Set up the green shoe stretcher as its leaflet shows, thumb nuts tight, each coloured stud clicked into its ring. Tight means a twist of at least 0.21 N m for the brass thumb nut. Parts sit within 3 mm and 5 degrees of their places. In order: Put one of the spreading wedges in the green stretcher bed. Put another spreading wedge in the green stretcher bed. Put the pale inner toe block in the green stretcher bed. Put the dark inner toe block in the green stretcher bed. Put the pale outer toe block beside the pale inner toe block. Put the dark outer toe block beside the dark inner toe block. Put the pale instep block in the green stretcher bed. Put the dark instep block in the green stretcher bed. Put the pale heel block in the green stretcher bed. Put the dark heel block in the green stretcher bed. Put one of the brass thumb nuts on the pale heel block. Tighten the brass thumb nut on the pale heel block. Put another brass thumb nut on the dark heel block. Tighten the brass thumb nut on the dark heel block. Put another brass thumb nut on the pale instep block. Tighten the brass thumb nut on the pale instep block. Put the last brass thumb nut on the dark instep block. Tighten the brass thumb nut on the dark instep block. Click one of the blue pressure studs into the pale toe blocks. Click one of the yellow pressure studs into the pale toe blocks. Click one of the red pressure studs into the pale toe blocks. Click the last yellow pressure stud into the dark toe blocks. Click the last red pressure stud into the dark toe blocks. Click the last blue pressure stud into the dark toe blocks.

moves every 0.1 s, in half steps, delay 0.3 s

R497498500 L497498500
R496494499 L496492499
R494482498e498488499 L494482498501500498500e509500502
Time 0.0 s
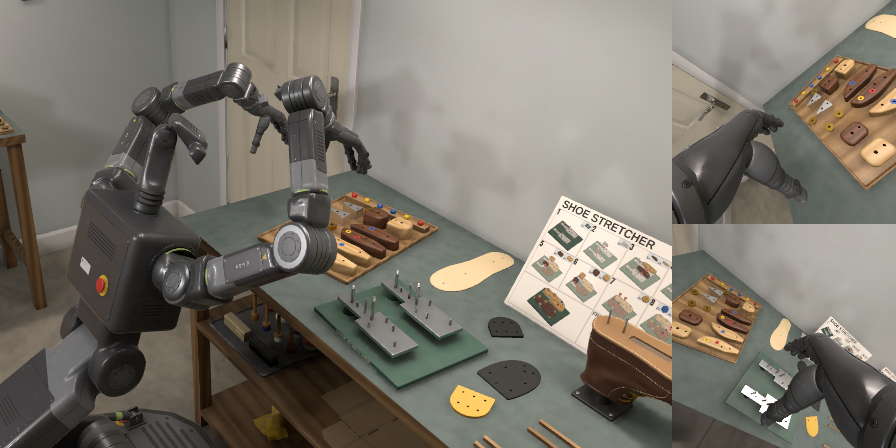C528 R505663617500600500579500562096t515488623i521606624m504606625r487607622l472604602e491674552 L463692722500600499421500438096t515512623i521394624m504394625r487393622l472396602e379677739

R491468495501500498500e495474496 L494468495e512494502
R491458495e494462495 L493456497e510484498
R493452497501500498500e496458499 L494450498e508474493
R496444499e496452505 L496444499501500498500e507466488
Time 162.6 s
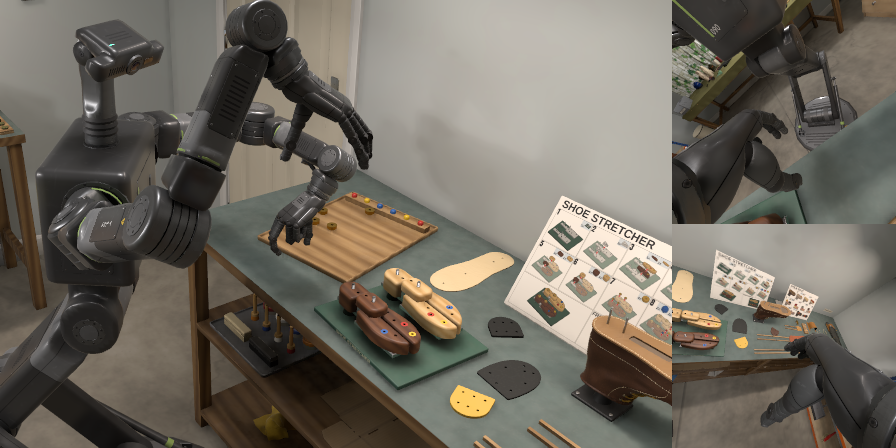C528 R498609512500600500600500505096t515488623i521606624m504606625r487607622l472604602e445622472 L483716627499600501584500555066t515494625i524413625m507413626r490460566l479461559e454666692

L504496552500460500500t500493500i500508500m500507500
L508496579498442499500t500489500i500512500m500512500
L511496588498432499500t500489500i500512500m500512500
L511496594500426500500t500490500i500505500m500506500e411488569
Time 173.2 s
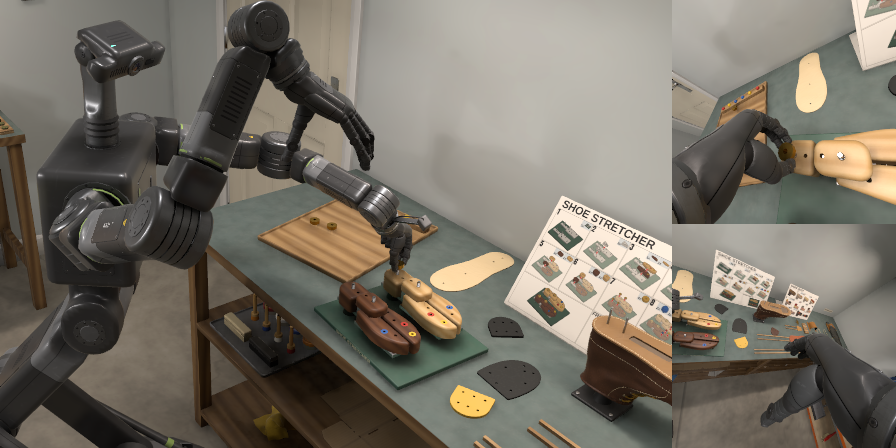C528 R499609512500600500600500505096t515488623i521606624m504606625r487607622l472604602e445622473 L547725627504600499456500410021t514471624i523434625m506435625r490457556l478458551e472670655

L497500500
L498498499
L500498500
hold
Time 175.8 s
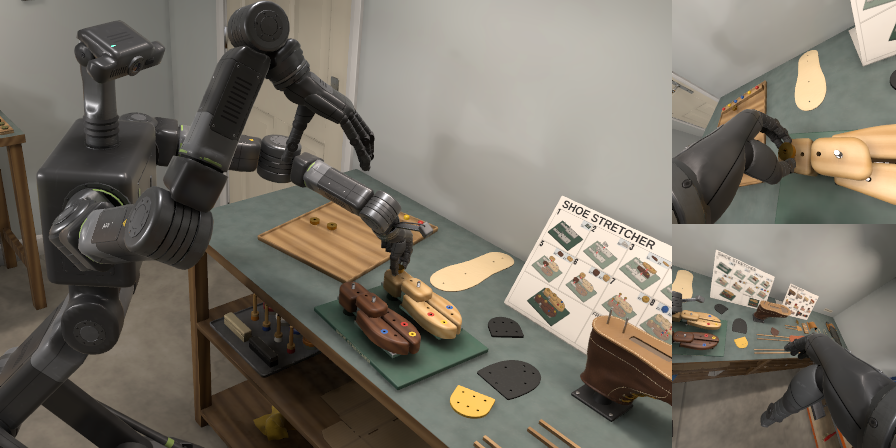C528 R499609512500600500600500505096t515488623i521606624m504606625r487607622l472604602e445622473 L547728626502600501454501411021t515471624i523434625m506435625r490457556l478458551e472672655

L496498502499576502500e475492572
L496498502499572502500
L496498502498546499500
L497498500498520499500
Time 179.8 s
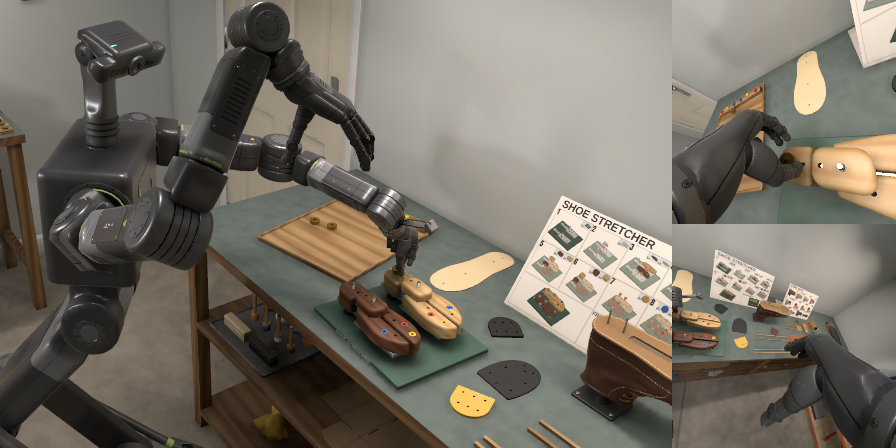C528 R499609511500600500600500504096t515488623i521606624m504606625r487607622l472604602e445622472 L548728629500600500455500411041t521484625i524428626m506428625r490460566l479461560e472671654

L511500522t498493499
L518498512t501493500
L524498502t503494500
L528496494t506493500
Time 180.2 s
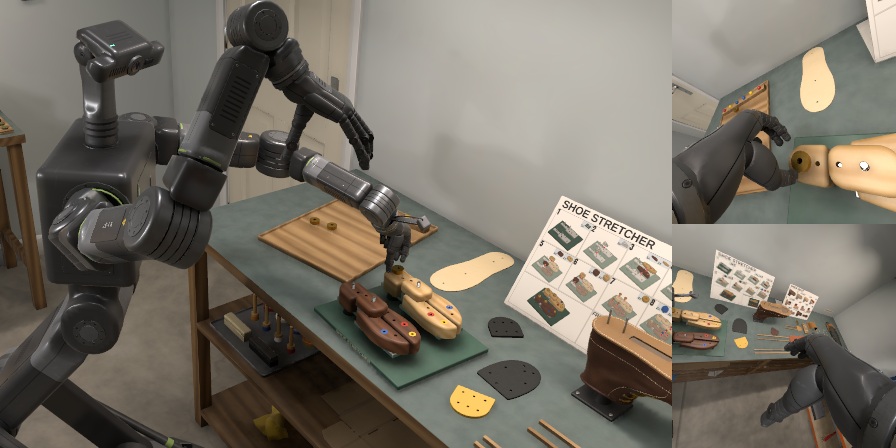C528 R498609512500600500600500505096t515488623i521606624m504606625r487607622l472604602e445622473 L546728635500600500455500411041t510484624i524428626m506428625r490460566l479461560e471671658

L527496486t510494501
L522498476t513498501
L511498468t514503502
L498500468t511508502e502494478
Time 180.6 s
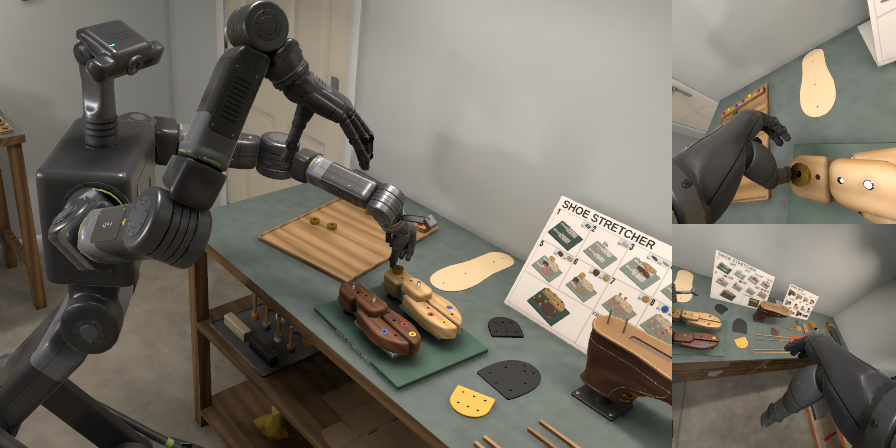C528 R498609512500600500600500505096t515488623i521606624m504606625r487607622l472604602e445622473 L551728636499600500455500411032t505475623i524428626m506428625r490460566l479461560e472671653

L484500475t507510502
L474498487t502511501
L470498499t497506500
L470498499t494502500
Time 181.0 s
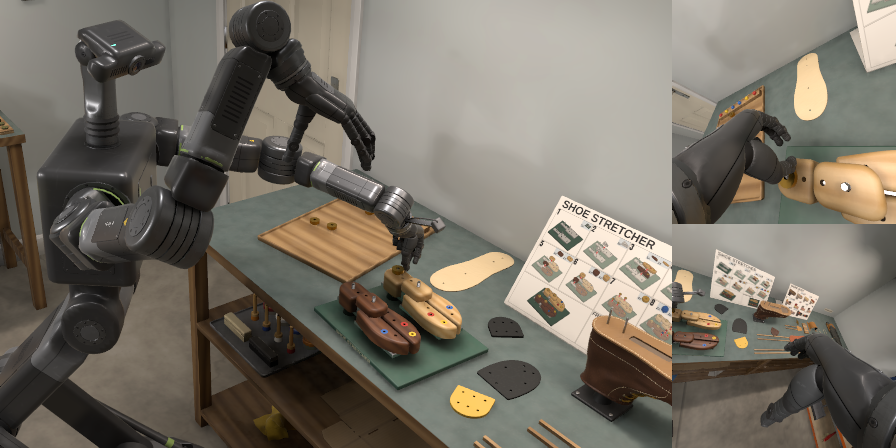C528 R499610512500600500600500504096t515488623i521606624m504606625r487607622l472604602e445622473 L554728631500600500455500411027t519470623i524428626m506428625r490460566l479461560e473670648

L476500488t491500500
L483498483t491497500
hold
Lt499498500
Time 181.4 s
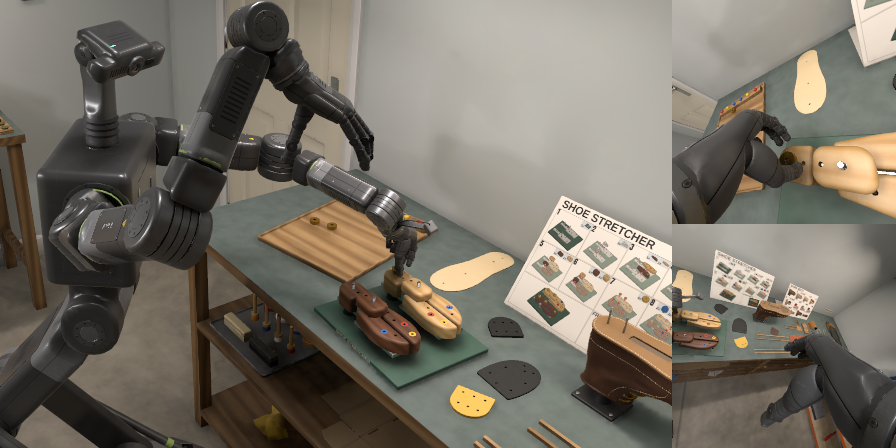C528 R498609512500600500600500504096t515488623i521606624m504606625r487607622l472604602e445622473 L549728629500600500455500411039t522481625i524428626m506428625r490460566l479461560e472671652

Lt502499500
hold
hold
L501498508
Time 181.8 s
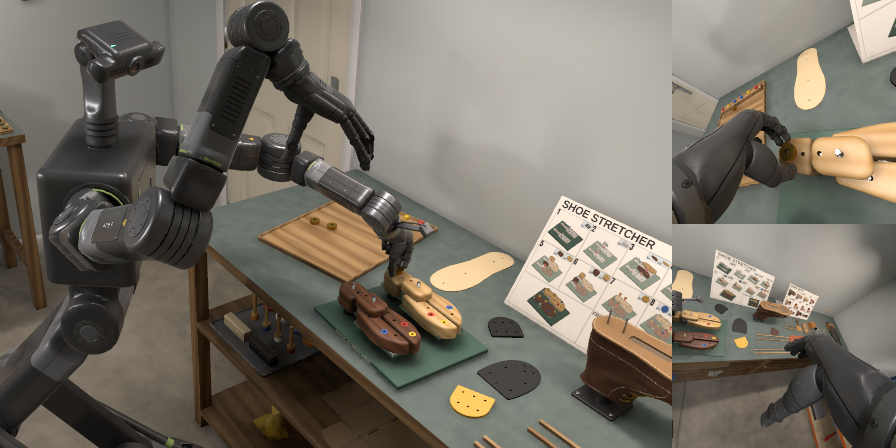C528 R499609512500600500600500505096t515488623i521606624m504606625r487607622l472604602e445622473 L547728627500600500455500411036t513479625i524428626m506428625r490460566l479461560e472671652

L505496517
L499496527
L490498531
L489498532
L494498533t499494499
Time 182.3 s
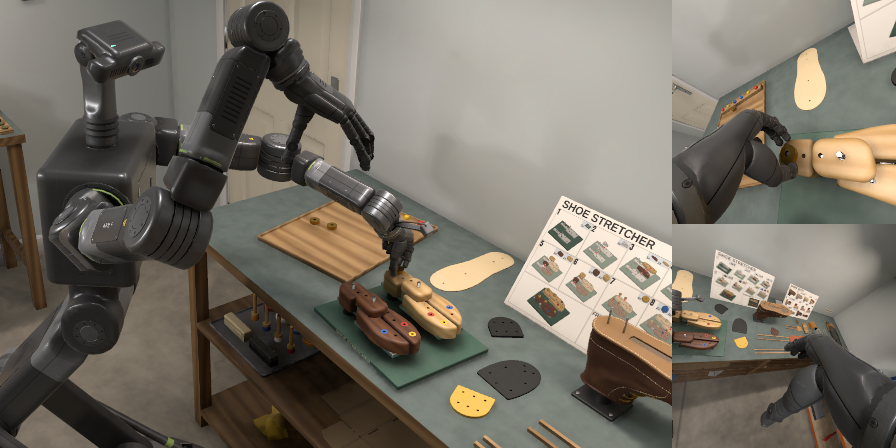C528 R499609512500600500600500505096t515488623i521606624m504606625r487607622l472604602e445622473 L547728628500600500455500411035t515478625i524428626m506428625r490460566l479461560e472671653

L505498529t499492499
L517500524t500490499
L524498512t503489499
L528498500t506490499
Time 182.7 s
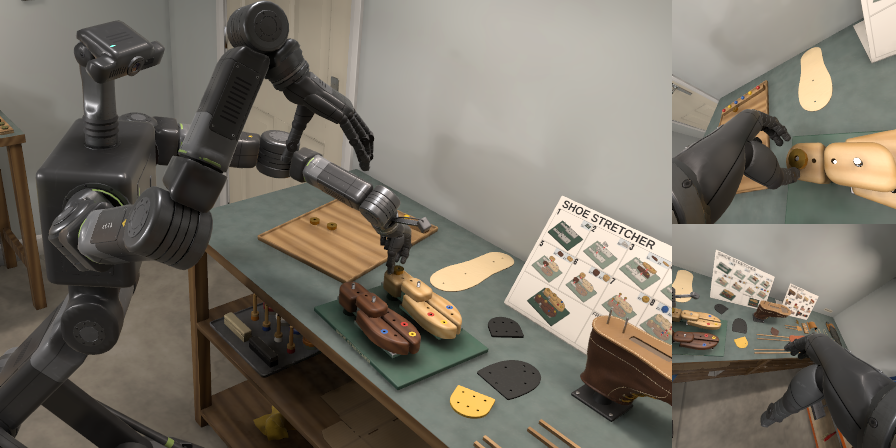C528 R498609512500600500600500505096t515488623i521606624m504606625r487607622l472604602e445622473 L546728633500600500455500411042t514485625i524428626m506428625r490460566l479461560e471671658

L530498488t509492499
L526498477t509498500
L513498472t508503501
L501500470t506507502
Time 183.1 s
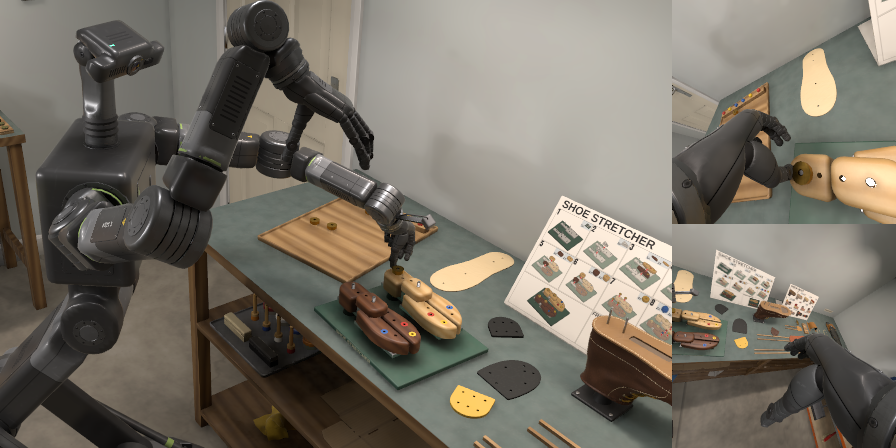C528 R498609512500600500600500505096t515488623i521606624m504606625r487607622l472604602e445622473 L549728636499600500455500411032t509475623i524428626m506428625r490460566l479461560e471671656

L489500476t503509502
L479500481t501510502
L472498493t498509501e498496522
L469498503t496508501
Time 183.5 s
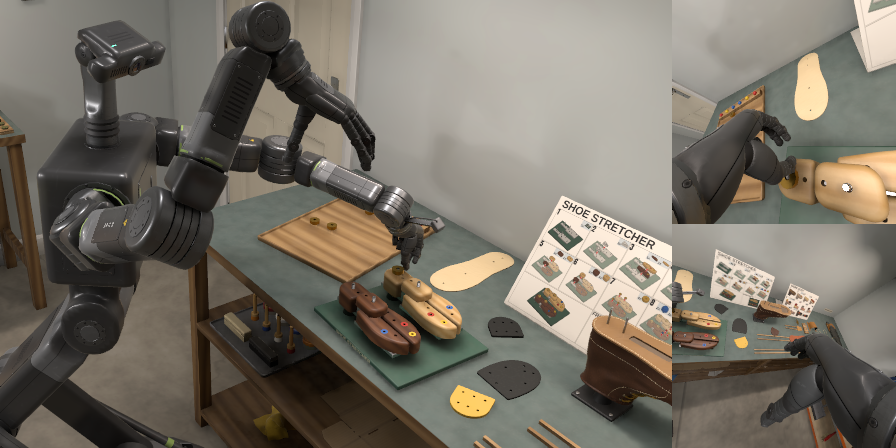C528 R499610512500600500600500505096t515488623i521606624m504606625r487607622l472604602e445622473 L553728632500600500455500411026t519469623i524428626m506428625r490460566l479461560e473671648

L469498513t493507501
L472500521t491503500
L482500529t490499499
L493500531t492495499
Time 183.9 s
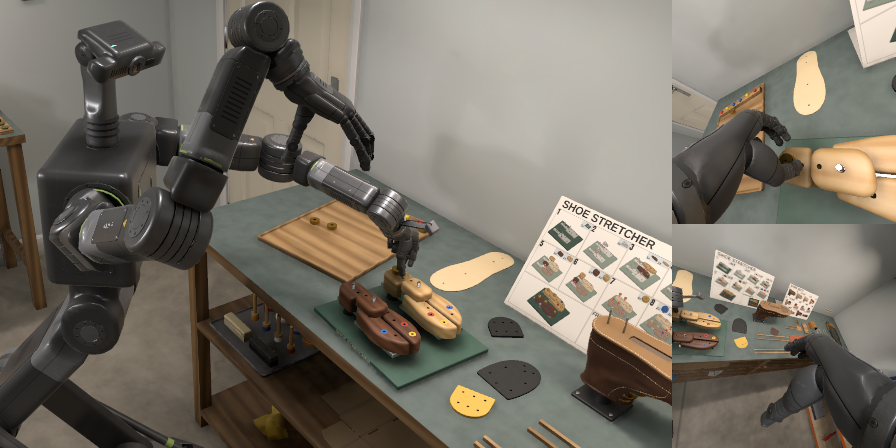C528 R499609511500600500600500504096t515488623i521606624m504606625r487607622l472604602e445622472 L550728629500600500455500411036t523479625i524428626m506428625r490460566l479461560e472670652

L507498526t496493499
L516498518t499493500
L522498508t502493500
L527498499t504494500
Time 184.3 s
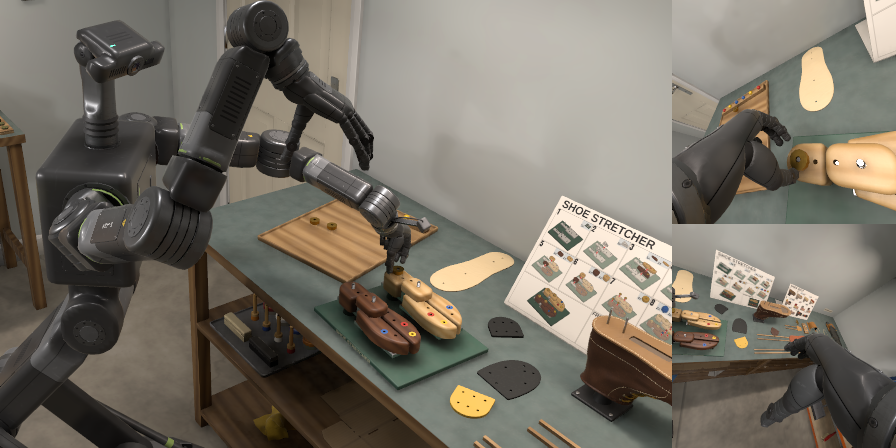C528 R498609512500600500600500505096t515488623i521606624m504606625r487607622l472604602e445622473 L546728633500600500455500411042t512485624i524428626m506428625r490460566l479461560e471671658

L527498489t508494500
L525498479t511497500
L514498470t513502501
L502498468t511507502
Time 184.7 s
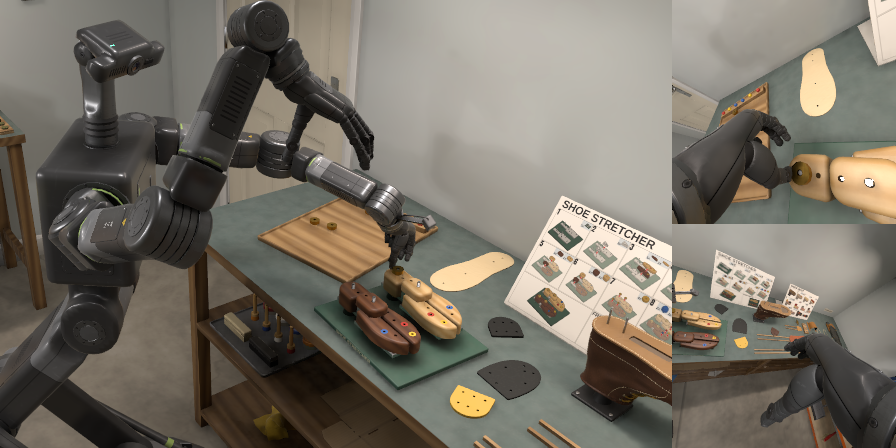C528 R498609512500600500600500505096t515488623i521606624m504606625r487607622l472604602e445622473 L550728636499600500455500411033t505476623i524428626m506428625r490460566l479461560e472671653

L489500473t507510502
L479500478t503511502
L472500490t499511502
L468500498t496510502
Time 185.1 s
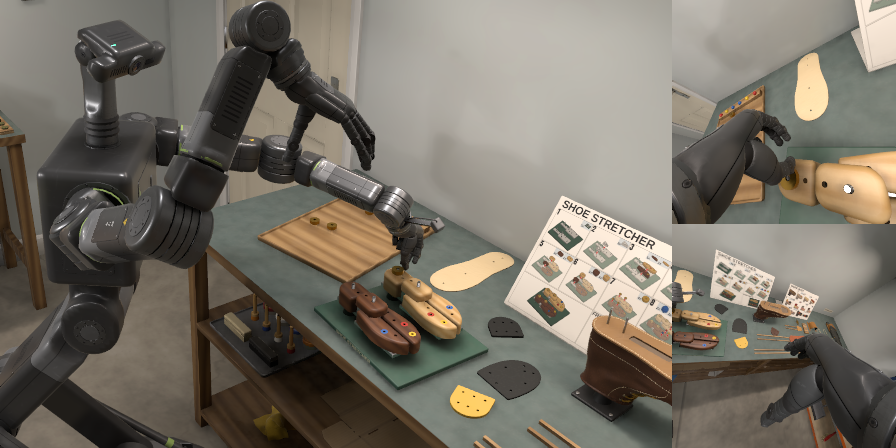C528 R499610512500600500600500505096t515488623i521606624m504606625r487607622l472604602e445622473 L554728632500600500455500411027t519470623i524428626m506428625r490460566l479461560e473671648

L471498495t495505501
L477498484500500500500t493502500
L487498484t495498499
Lt497496499
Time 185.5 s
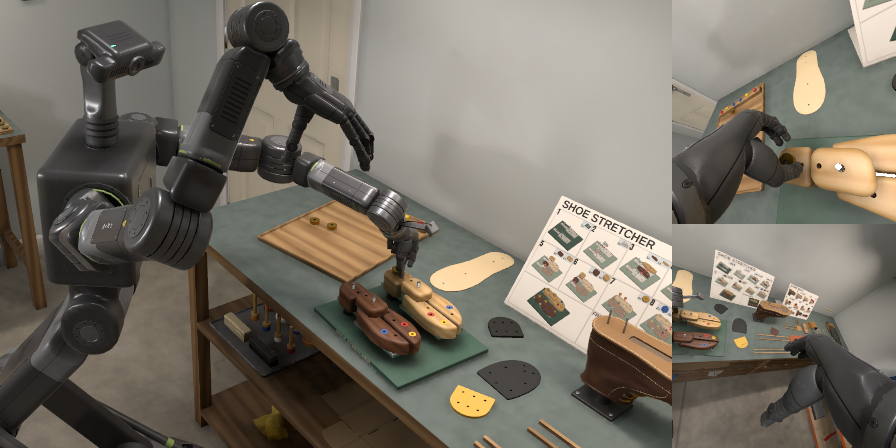C528 R498609511500600500600500504096t515488623i521606624m504606625r487607622l472604602e445622472 L549728629500600500455500411038t522481625i524428626m506428625r490460566l479461560e472671651

Lt499496499
Lt500497500
hold
Lt500495500i500505500m500505500
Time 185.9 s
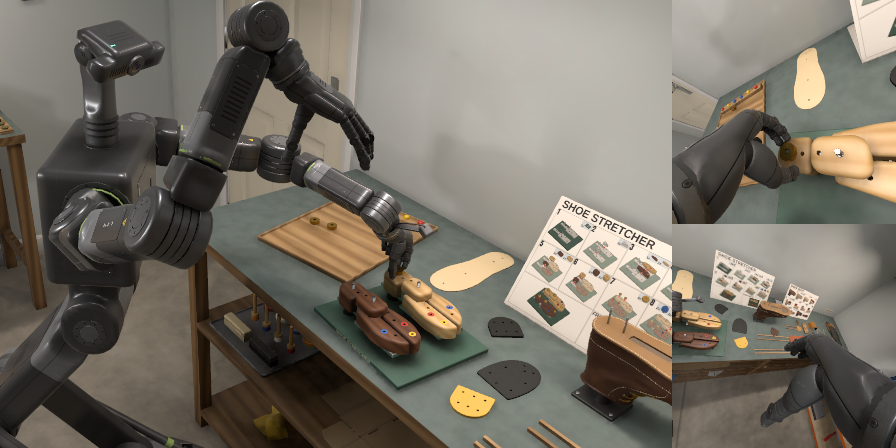C528 R499609512500600500600500505096t515488623i521606624m504606625r487607622l472604602e445622473 L547728627500600500455500411038t515481625i524428626m506428625r490460566l479461560e472672652

L499496502t500495500
Lt500495500i500506500m500505500
Lt500495500i500506500m500505500
Lt500496500i500506500m500505500
Lt500498500i500501500m501500500
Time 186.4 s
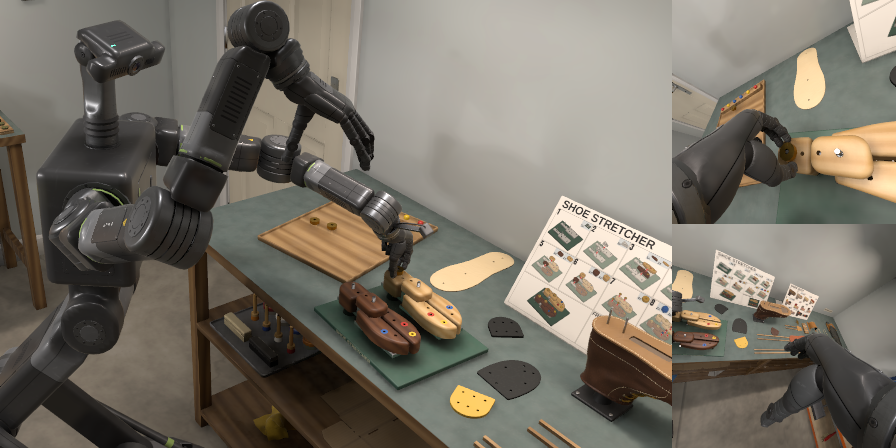C528 R499609512500600500600500505096t515488623i521606624m504606625r487607622l472604602e445622473 L547728627500600500455500411028t515475624i524432626m506432625r490460566l479461560e472672652

Lt501489497i499506498m500505497r500499499l500499499
Lt502477492i498511496m500511495r500500497l500500497
Lt503469488i498516494m499516493
Lt503471488r500500497l501500497
L497498503500524500500i498516494m499516493r500500497l501499497e497492526
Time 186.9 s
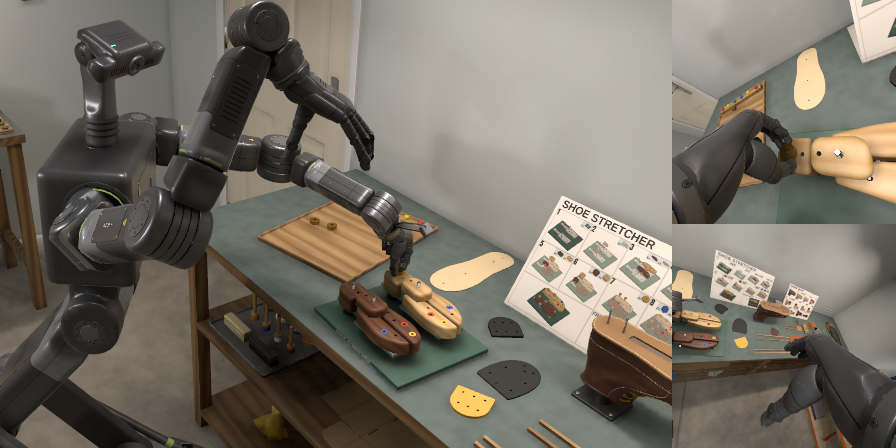C528 R499609512500600500600500505096t515488623i521606624m504606625r487607622l472604602e445622473 L547728627500600500455500411022t515472624i524435626m506434625r490460565l479461559e472672652

L497498503500566500500i497516495
L497498503500598500500r500500497l500500498
L496498502499612502500r500500497l500500498e466492606
L496498502499614502500
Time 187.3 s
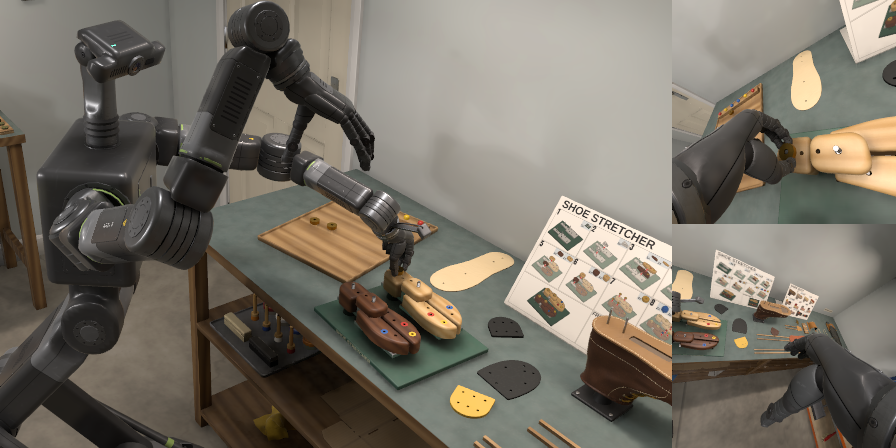C528 R499609512500600500600500505096t515488623i521606624m504606625r487607622l472604602e445622472 L547728626500600501445500416020t516470624i525436625m506435625r491460562l479460555e472671654

L496500502499614502500r499499498l500499498
L496500502498608499500e472494560
L496498502498594499500
L499498502498584499500t501472489r500499499l500499499
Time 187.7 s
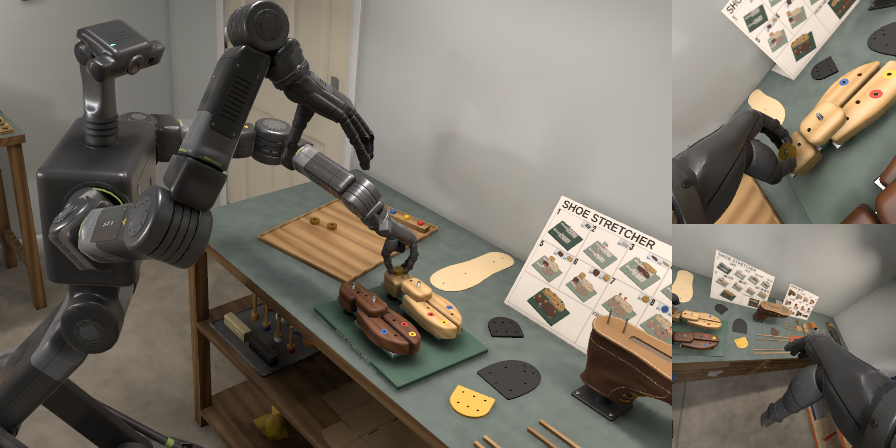C528 R499609512500600500600500505096t515488623i521606624m504606625r487607622l472604602e445622472 L547728627499600501403499476020t517470624i524436626m506435625r491460559l479460553e466670673

L499500502499580502500
L499500502499578502500
L499500502500576500500m500515494r500499499
L499500502500580500500
